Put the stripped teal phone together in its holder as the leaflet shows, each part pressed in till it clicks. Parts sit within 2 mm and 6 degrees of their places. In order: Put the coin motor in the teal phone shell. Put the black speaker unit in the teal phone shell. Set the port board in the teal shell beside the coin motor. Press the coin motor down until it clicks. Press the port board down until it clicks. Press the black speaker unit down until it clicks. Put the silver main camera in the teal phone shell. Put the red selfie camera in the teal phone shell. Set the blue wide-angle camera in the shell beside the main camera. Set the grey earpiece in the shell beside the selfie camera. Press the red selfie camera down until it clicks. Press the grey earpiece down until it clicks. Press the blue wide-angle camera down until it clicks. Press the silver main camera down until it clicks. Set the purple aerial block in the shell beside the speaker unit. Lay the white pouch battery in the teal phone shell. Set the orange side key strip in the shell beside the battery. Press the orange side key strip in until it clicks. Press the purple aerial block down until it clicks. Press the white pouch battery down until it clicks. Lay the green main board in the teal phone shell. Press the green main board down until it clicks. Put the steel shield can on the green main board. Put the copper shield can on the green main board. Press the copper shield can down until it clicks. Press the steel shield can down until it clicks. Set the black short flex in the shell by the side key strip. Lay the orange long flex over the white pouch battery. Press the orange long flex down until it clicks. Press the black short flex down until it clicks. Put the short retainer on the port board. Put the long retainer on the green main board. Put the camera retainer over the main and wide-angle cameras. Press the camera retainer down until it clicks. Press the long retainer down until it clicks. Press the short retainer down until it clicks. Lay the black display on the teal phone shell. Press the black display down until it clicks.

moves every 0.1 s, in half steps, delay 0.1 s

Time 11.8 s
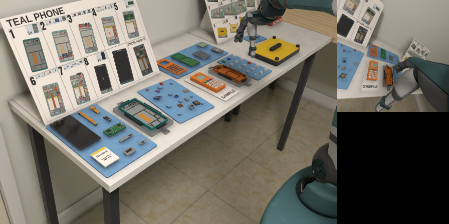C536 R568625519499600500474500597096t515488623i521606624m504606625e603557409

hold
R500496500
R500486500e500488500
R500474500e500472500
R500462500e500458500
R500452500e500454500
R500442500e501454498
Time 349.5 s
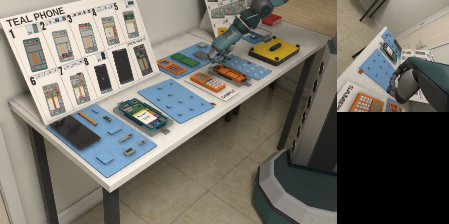C536 R547645526484595526415500448000t517539606i519551607m507544568e646538542

R500562469498496499500t500489502i498514501
R499576463498496499500i499511500m500499503
R499582460498494499500t500496500m500500502
R500578462t500499499
R500566469499496502500i500499500
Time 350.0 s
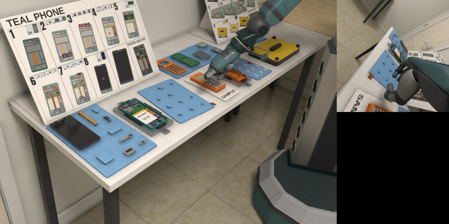C536 R547661518484596525417501445010t517529608i518566608m507543573e638547537

R501552480i500499500
R500538490
R500522497500500500500
hold
hold
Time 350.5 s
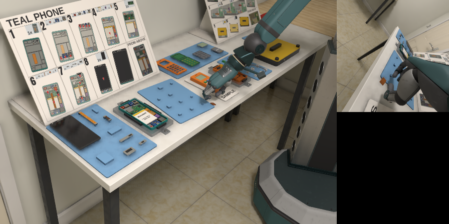C536 R546674514483596524418500443011t517529607i518565608m507543574e632555534

hold
R507512495498502499500
R509524492495504496500
R508528494
R503522497
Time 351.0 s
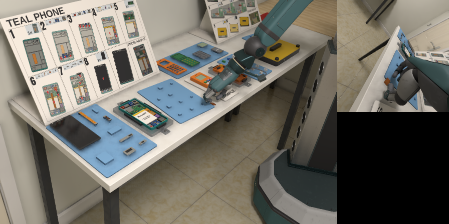C536 R548677513485596523417500444011t517529607i518565608m507543574e631556533

R501516498
R501512498
hold
hold
Rt500505500i500496501
hold
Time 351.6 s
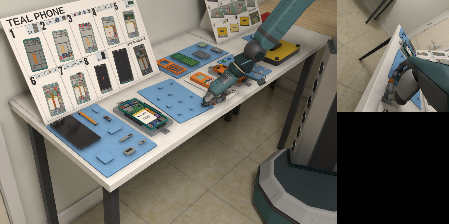C536 R548680512485596522417500445010t517529607i518565607m507543574e630559533

Ri500495501
Ri501495500
Rt500501500i501495500
Rt500502500i501495500
Rt500497500i500495500
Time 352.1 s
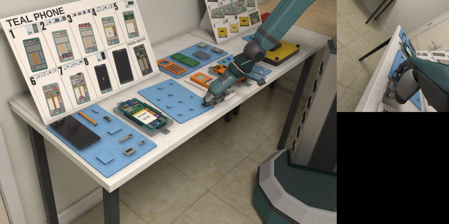C536 R548680512485596522417500445003t517534607i518560608m507543574e630558533

Ri500495500
Ri500495500
Ri500495500
Rt500501500i500499500
Rt500504499i500498499m500500499
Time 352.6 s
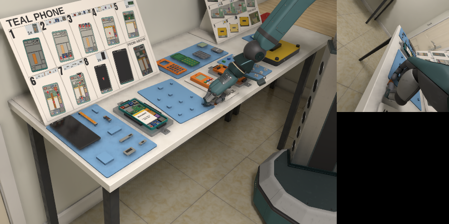C536 R548680512485596522417500445003t517531607i519554608m507543574e630558533

Rt501505498i501497498m500500497
hold
Rt501503499m500500497
Rt500502500i500498500m500500497
Rm500500497
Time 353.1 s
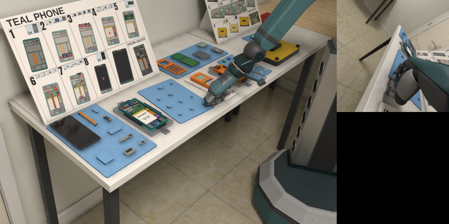C536 R548680512485596522417500445000t518536605i520551606m507543570e630559533

Rt500501500i500498500m500500497
Rt500502500i500498500m500500497
Ri500498500m500500497
R500498503i500498500m500501498
Rt500501500i500499500
